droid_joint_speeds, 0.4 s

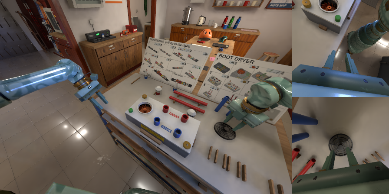R joints 104 64 -107 105 -118 94 -107, 465 -344 78, 0 0 -100, -86 -50 0, 35. L joints 81 68 -77 98 144 -95 -48, 452 294 112, -12 -53 -84, -98 21 0, 32. Torso joints 314. Base. Camera 156 14 494, 71 12 -70, 17 -98 0

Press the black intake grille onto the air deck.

[0.00, -0.02, -0.08, -0.02, 0.03, -0.11, -0.13, 0.68, 0.00, 0.00, 0.00, 0.00, 0.00, 0.00, 0.00, 0.71, 0.000, 0.000, 0.000, 0.000]
